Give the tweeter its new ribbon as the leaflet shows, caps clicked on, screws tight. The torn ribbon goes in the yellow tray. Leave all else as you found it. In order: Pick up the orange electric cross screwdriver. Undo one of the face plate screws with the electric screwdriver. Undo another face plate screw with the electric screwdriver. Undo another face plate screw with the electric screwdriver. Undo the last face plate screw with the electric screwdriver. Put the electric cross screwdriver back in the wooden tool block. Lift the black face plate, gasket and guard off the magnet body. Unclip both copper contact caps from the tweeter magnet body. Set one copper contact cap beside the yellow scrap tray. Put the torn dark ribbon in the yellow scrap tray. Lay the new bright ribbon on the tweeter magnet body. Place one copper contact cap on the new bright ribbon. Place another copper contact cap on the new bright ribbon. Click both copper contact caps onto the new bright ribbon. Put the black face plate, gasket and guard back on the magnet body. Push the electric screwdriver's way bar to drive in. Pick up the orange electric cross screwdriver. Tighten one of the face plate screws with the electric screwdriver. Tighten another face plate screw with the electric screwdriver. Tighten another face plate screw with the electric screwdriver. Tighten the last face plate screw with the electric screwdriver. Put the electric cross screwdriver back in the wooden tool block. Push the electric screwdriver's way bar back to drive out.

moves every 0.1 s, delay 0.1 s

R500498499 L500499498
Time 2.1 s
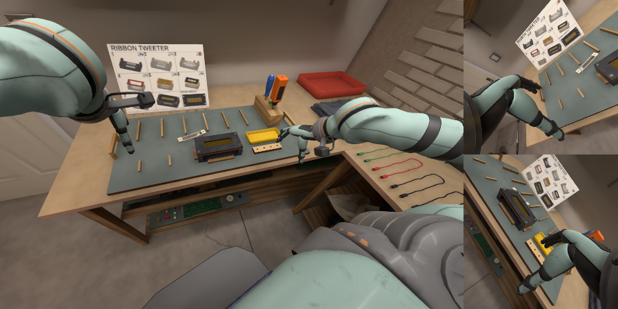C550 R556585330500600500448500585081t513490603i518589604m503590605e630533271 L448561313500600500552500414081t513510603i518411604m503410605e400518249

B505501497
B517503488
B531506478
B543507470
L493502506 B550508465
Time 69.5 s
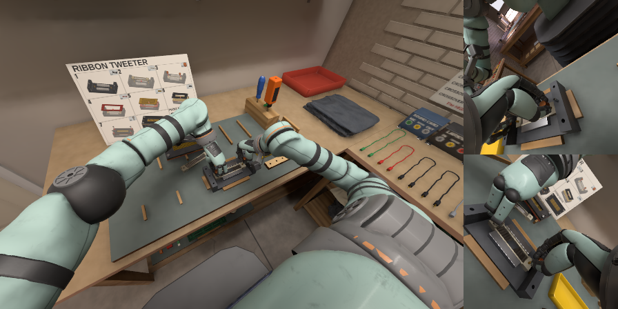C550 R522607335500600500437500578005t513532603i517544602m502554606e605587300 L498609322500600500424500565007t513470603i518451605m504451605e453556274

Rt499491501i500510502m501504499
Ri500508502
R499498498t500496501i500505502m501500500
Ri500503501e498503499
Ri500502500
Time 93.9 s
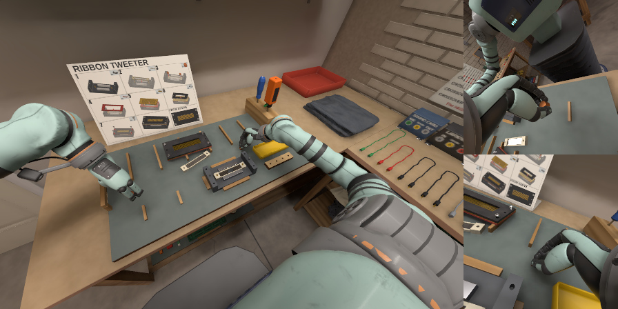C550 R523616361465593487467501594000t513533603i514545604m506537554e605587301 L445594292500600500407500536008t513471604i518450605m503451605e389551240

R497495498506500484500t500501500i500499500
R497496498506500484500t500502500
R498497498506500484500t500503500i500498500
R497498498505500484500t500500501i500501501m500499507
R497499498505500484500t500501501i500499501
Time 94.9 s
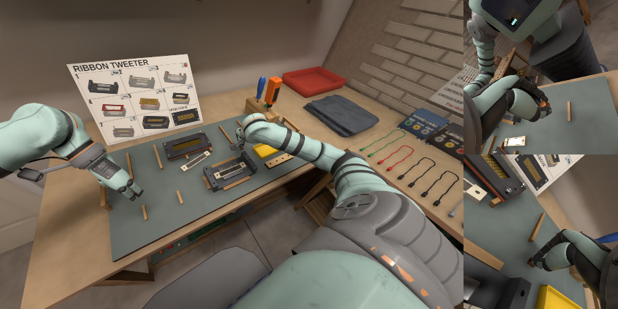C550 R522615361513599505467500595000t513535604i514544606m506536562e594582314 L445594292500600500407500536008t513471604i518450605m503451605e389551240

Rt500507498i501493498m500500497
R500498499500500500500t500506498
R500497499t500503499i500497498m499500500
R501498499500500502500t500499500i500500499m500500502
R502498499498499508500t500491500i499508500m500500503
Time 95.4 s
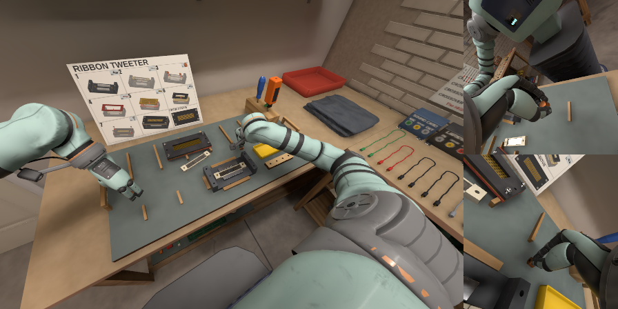C550 R522615361513599504467500595000t512535604i514544605m505536560e595582313 L445594292500600500407500536008t513471604i518450605m503451605e389551240

R503498499496498515500t500486500i499514500
R504499499495497518500
R504499500496497518500
R503499500496498518500
R503499500495498518500
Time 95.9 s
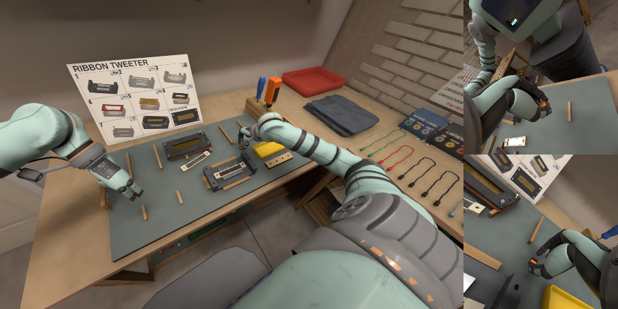C550 R523615361481598496463497593013t512521604i513558605m505536562e604582305 L445594292500600500407500536008t513471604i518450605m503451605e389551240

R503500500495498518500
R503502500495499517500
R503503500494500517500
R502503500493500517500
R502504500493500517500e499514488
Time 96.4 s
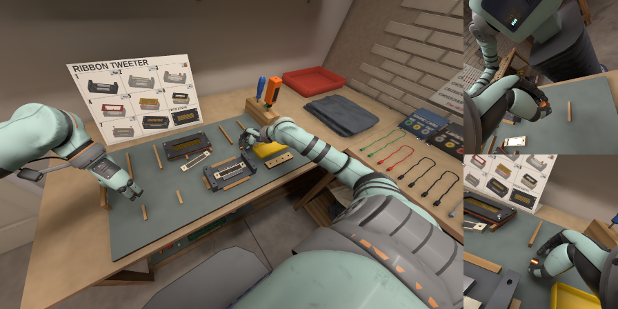C550 R523616362451586484463496593014t512521604i513558605m505536562e608586297 L445594292500600500407500536008t513471604i518450605m503451605e389551240

R502504500493500517500e497516488
R502503499494500515500
R502502499495500512500
R500501499
R499499499500500502500
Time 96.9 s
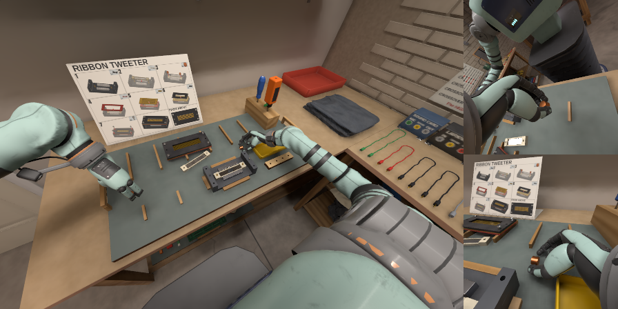C550 R524618362432570476464497593014t512521604i513558605m505536562e607592292 L445593292500600500407500536008t513471604i518450605m503451605e389551240

hold
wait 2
R500499499t500503500i500498500
Rt500505500i500496500
Rt500505500i500496500
Rt500504500i500495500
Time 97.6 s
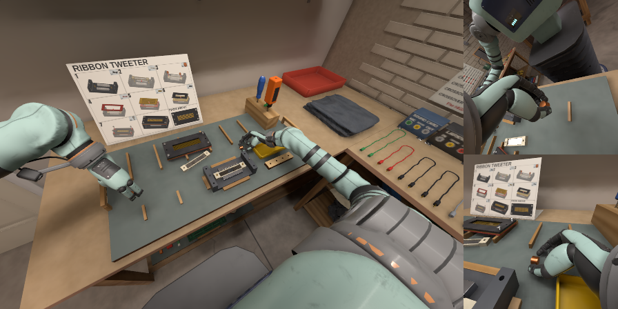C550 R524618362432569476464496593010t513524604i513556605m505536562e607592292 L445593292500600500407500536008t513471604i518450605m503451605e389551240

Rt500504500i500495500
Rt500504500i500495500
Rt500500499i500499500
Rt501504498i501496498m500500499
Rt501508497i502492497m500500497
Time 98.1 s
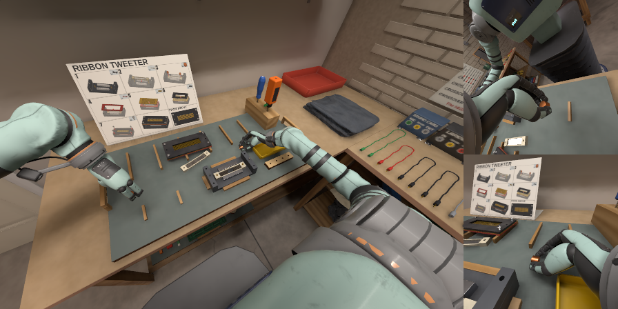C550 R524618362432569476464496593005t513526604i513552606m505536562e607592292 L445593292500600500407500536008t513471604i518450605m503451605e389551240

Rt501508498i501493498
Rm500500497 Lt500493498i500502500m500505498
Rm500500497
R500498498500500499500i501493498
R500496498501500497500m500500497
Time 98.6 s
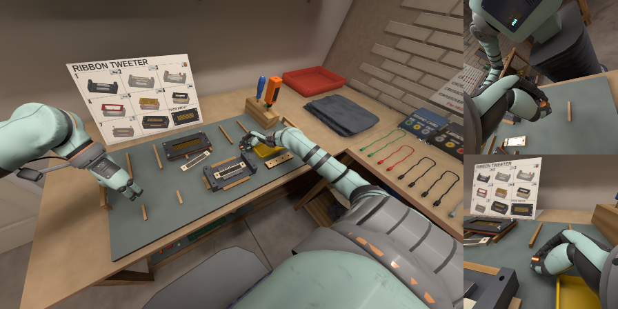C550 R524618362432569476464496593003t513528604i513551605m506536558e607592292 L445593292500600500407500536008t513471604i518450606m503451605e389551240

R499494499502500494500
R498494499504500490500
R498495498506500486500m500500498
R498496498507500484500
R497495499507500483500
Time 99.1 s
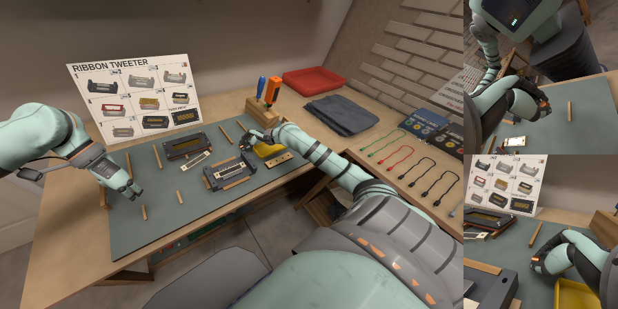C550 R523617362446582482463496593004t513528604i513551605m506537554e609586296 L445593292500600500407500536008t513471604i518450606m503451605e389551240

R497495499507500483500m500501499
R498496498507500483500 Lt500494498i499504498
R498496498507500483500
R497496499507500483500
R497496498507500483500 Li500502499m501504498
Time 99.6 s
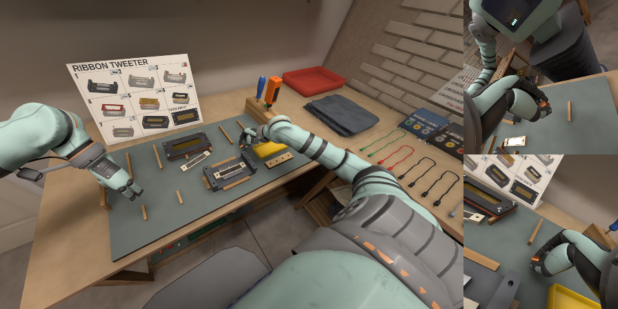C550 R523616362472596493462496592004t513528604i513551605m506537553e607582303 L445593292500600500407500536008t513471604i518450605m503451605e389551240

R497497498507500483500
R497498498507499484500e485502512
R497498498507499484500
R497498497507500483500
R497499497507500483500
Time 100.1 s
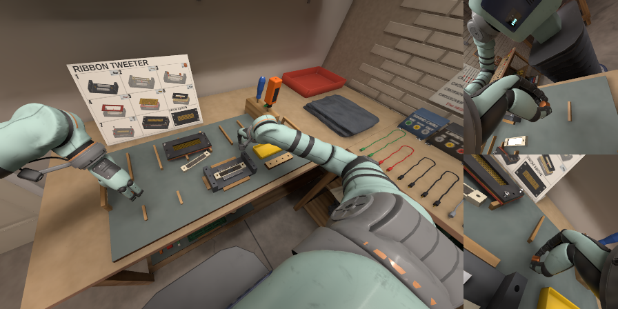C550 R523616362506599508460495592004t513528604i513551605m506538553e598582311 L445594292500600500407500536008t513471604i518450605m504451605e389551240

R497500498508500483500
R497500498507500483500
R497499498507500483500
R497499497507500484500
R497500497507500485500
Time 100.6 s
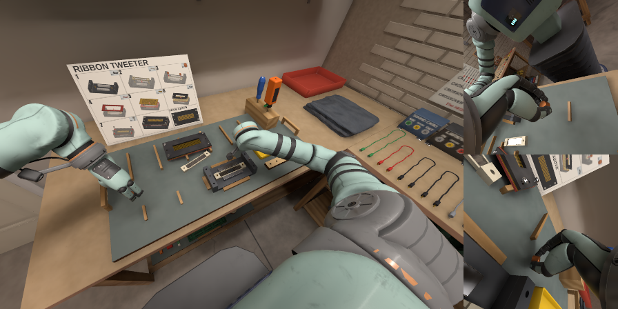C550 R522617362534592520459496591004t513528604i513551605m506538553e590585315 L445594292500600500407500536008t513471604i518450605m504451605e389551240

R498500498506500486500
R499499498503500492500
hold
hold
hold
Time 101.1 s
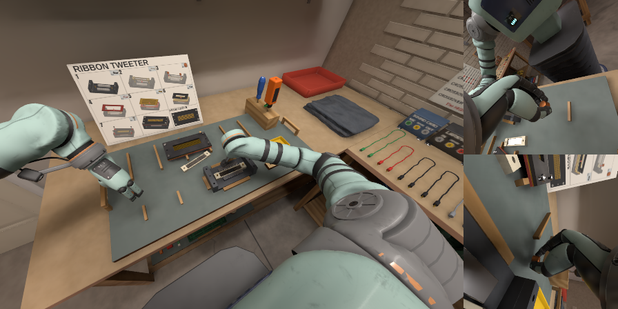C550 R522617362551582527458496591004t513528604i513551605m506538553e583588316 L445594292500600500407500536008t513471604i518450605m504451605e389551240

hold
hold
R501498500
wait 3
R499501498
R498503498
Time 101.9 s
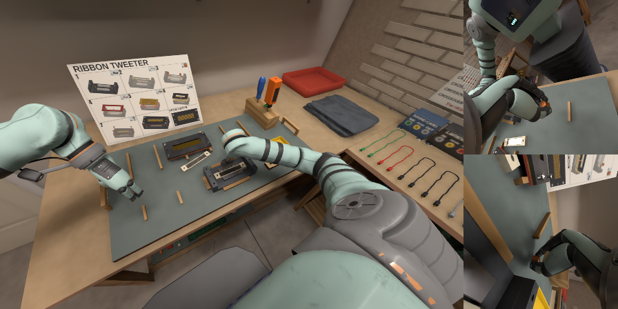C550 R522617362550582527458496591004t513528604i513551605m506538553e583588316 L445594292500600500407500536008t513471604i518450605m504451605e389551240

R499502498
R499501498
hold
Rt501505499i501495498
R500499499t501502500i500498500
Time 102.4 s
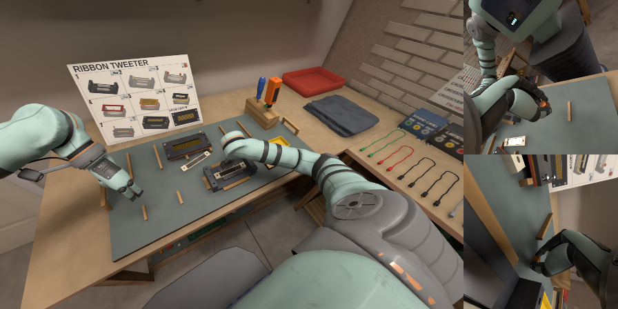C550 R522619362551582527458496591004t512528604i513551605m506538553e583589316 L445594292500600500407500536008t513471604i518450605m504451605e389551240

Rt501499500i500501500
Rt501499500i500501500
Rt501497500i500501500
Rt501497500i500502500
Rt501496500
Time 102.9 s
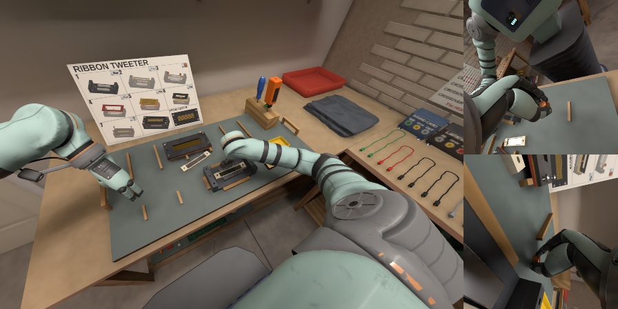C550 R522619362551582527458496591006t512527604i513553605m506538553e583589316 L445594292500600500407500536008t513471604i518450605m504451605e389551240

hold
Rt501496501i500502500
Rt501494501i500504500m500499504
Rt501493501m500499506
Rt501493501m500499506
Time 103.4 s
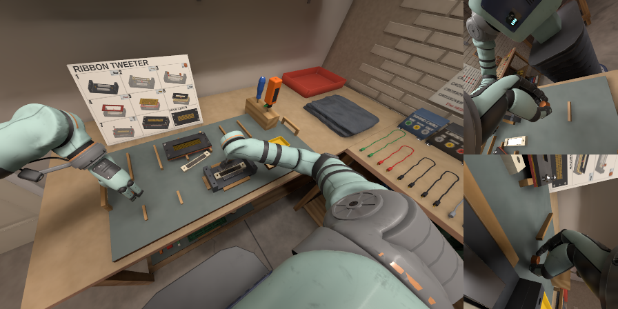C550 R522619362551582527458496591012t512523604i513557605m506537555e583589316 L445594292500600500407500536008t513471604i518450605m504451605e389551240

R501498499t502494501m500500505
R501493499499500504500
R501488499497500509500t502494500i499503500
R502486498495499511500t500492500i499508500m500500501
R502486497493498511500t499490500i499513500
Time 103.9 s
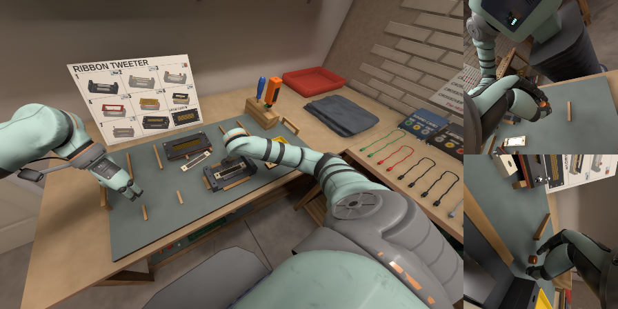C550 R522616362543587524458496591021t514515605i513560605m506536561e586586316 L445594292500600500407500536008t513471604i518450605m504451605e389551240

R501486496492498512500t499493500i500510500
R501486496492498513500e516487499
R501487496492497513500
R501486495492497513500
R502486495492498513500
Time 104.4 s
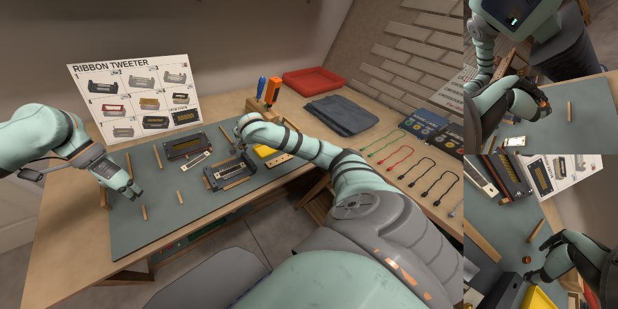C550 R522609360520597512454499589035t513506605i513571606m506536562e595579314 L445594292500600500407500536008t513471604i518450605m504451605e389551240

R501487496493498512500
R501488497494498511500
R501490497495498509500
R500494498497499505500
hold
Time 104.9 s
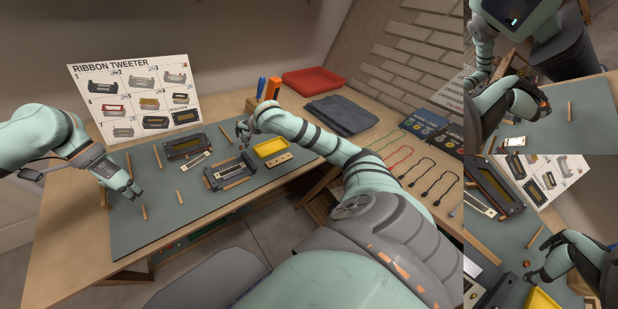C550 R521604358501600501451500587035t512506605i513571606m506536562e601577312 L445594292500600500407500536008t513471604i518450605m504451605e389551240

hold
R500498498i500501500m499500501
Rt500496500i501506500m499501510
Rt500490500i503512500m499508527
Rt500486499i504512500m498532539
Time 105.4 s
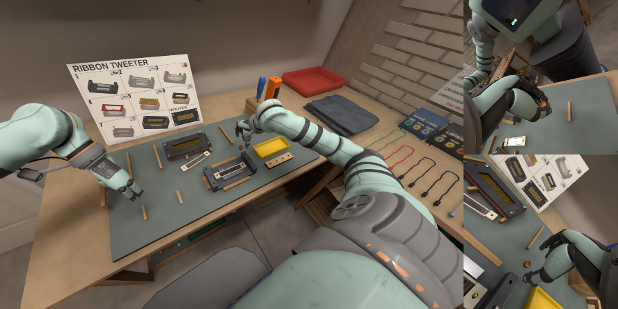C550 R521604358500600500451500587043t512502605i514578606m504537574e601577312 L445594292500600500407500536008t513471604i518450605m504451605e389551240

Rt500487498i504511498m499550531
Rm499544515
Rm500523501
Rm500509499
hold
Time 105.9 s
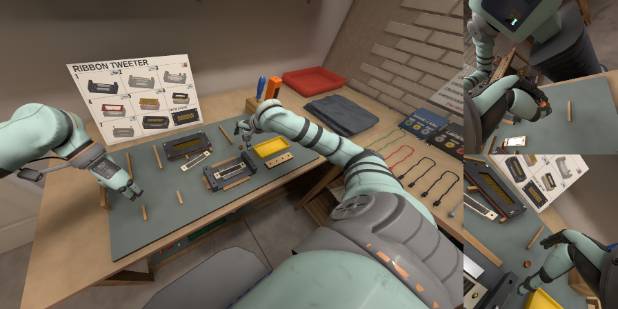C550 R521604358500600500451500587081t512490603i517586605m503587605e601577312 L445594292500600500407500536008t513471604i518450605m504451605e389551240

hold
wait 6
R497496487501500498500t500509501i500498500m500496500
R495493475502500496500t500515501i500493500m500490500
R495492470502500496500t500516501i500491500m500488500
R496495470502500496500t500513500m500488500
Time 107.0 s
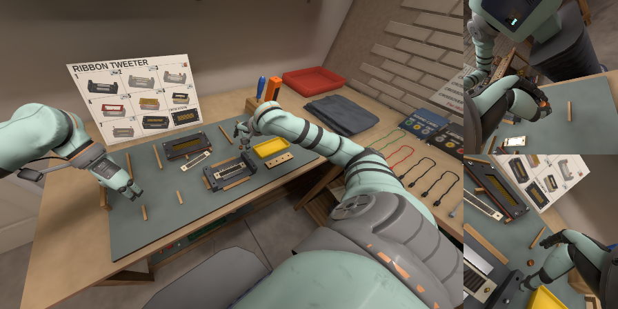C550 R520602351504600502451500587068t512500604i517579607m503582605e601575313 L445594292500600500407500536008t513471604i518450605m504451605e389551240

R498499475t500506500i500492499m500488500
R500503480501500498500t500502500i500501500m500499500
R502506483t500507500i500498500m500499500
R504508485t500503500m500498500
R505510485m500495500
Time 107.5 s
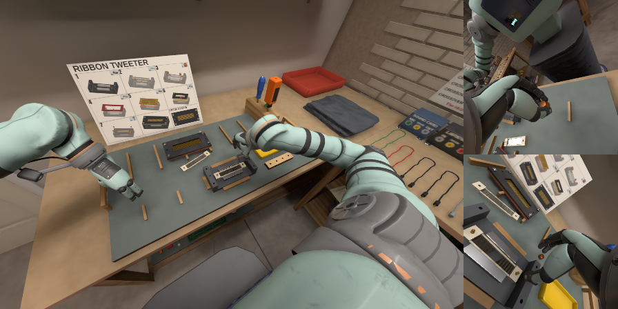C550 R520604340508600505451499587050t512511604i517573606m503573605e602575311 L445594292500600500407500536008t513471604i518450605m504451605e389551240

R504509486i500497500m500495500
R502505491i500497500
R501501497i501496500m500499500
Rt500502500i501500500m500499500
Rt500507500i500498500m500498500
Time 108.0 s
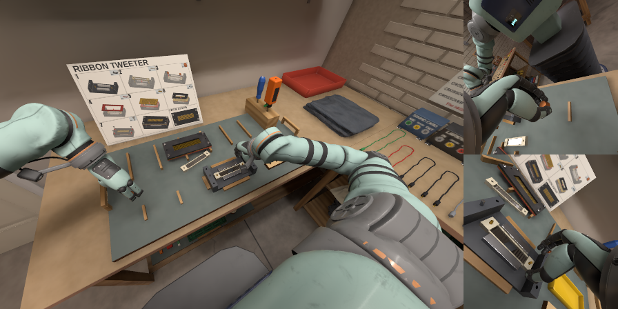C550 R522608335508600504451500587044t513511604i518569606m504568605e604577309 L445594292500600500407500536008t513471604i518450605m504451605e389551240

Rt500503500i500496500m500496500
Ri500498500m500499500
Rt500505499i500495499m500497499
Rt501500500i500499500m500499500
Rt500498500i500498500
hold
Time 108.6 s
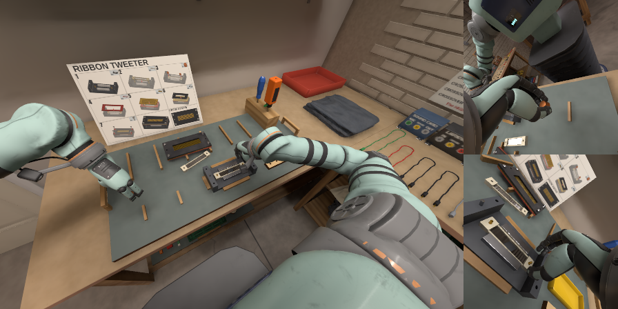C550 R522608336508600504451500587036t513516604i518564606m504564605e604577309 L445594292500600500407500536008t513471604i518450605m504451605e389551240

hold
R500508499
R500517499e499516491
R500516499
R500511499
hold
